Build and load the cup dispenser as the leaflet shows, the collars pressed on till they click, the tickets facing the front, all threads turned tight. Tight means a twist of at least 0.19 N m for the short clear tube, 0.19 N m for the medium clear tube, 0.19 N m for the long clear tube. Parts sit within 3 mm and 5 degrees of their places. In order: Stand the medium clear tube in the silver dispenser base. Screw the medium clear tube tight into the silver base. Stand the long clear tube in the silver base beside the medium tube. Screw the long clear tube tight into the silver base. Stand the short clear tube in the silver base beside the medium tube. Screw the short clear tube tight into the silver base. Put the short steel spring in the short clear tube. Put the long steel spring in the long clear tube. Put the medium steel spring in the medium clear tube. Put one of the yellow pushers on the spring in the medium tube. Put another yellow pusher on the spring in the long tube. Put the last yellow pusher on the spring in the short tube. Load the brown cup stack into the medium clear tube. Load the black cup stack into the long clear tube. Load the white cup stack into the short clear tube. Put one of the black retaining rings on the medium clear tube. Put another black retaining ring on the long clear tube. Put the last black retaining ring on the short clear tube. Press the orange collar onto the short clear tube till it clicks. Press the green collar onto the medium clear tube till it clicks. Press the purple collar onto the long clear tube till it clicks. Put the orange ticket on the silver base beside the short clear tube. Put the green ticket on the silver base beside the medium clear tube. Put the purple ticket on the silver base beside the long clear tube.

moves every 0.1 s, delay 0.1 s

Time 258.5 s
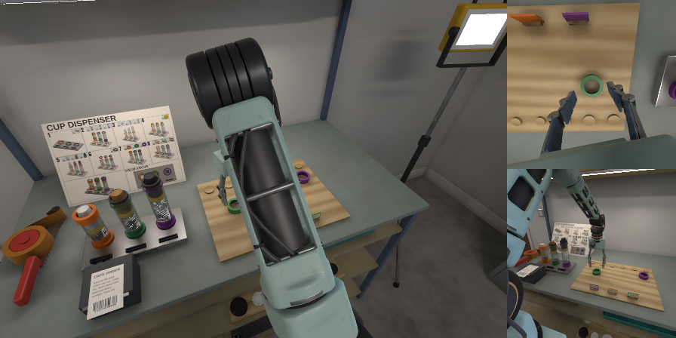C541 R478652393500600500418500442072e488529323

R500517500500499500500
R500520500
R500518500
R500514500500500500500
R500511500
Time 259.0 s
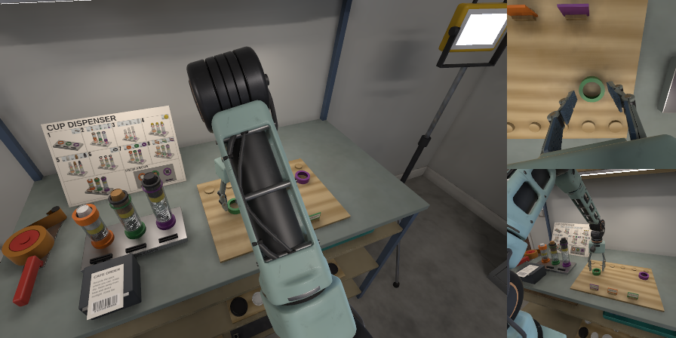C541 R478660393500600500419500442072e487534327

R500506500
hold
hold
R500500500500500500472
hold
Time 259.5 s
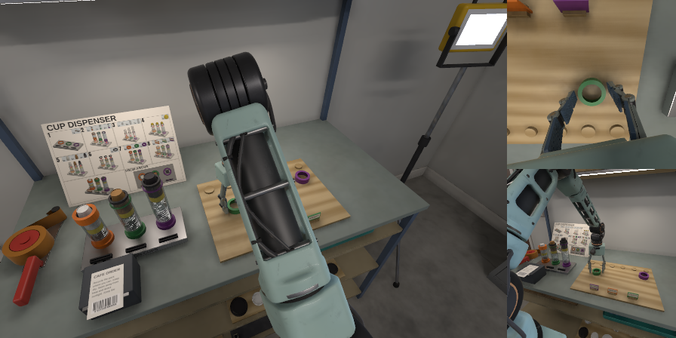C541 R478662393500600500419500442072e487534327

hold
hold
hold
hold
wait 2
R499491499
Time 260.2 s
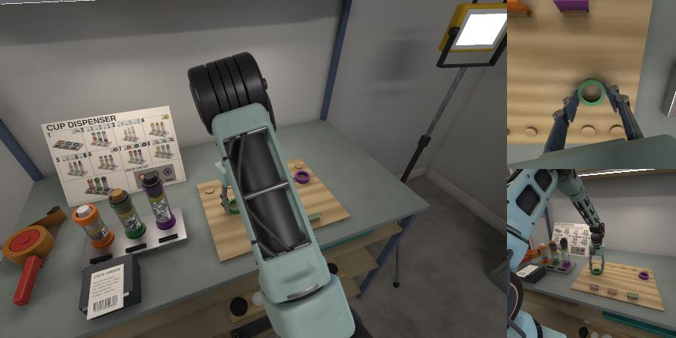C541 R478662393500600500419500442058e487534327

R497481497
R493474491
R488472485
R481470477
R476470470499499499500
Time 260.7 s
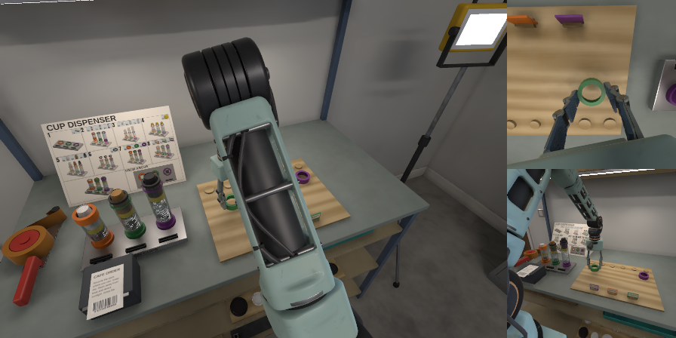C541 R474651388500600501419500442058e487525318

R473472467
R471474466499498500500
R469476465
R468477466
R466476468500499500500
